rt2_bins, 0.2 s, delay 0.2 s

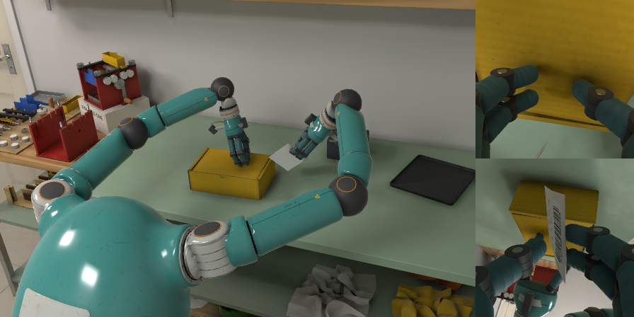R 600 -237 173, 11 65 -76, -96 -12 -24, 13, tips 0 -16 145, 12 15 147, -12 14 146. L 614 -52 94, -3 -28 -96, 98 18 -9, 27, tips 0 23 146, 12 -21 146, -12 -21 146. Base. Camera -698 -751 942, 76 42 -49, 45 -89 -7

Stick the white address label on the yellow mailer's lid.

0 129 128 128 128 128 128 228 128 128 128 128 128 128 128 128 128 128 128 128 128 128 128 190 128 128 128 128 128 128 128 128 128 128 128 128
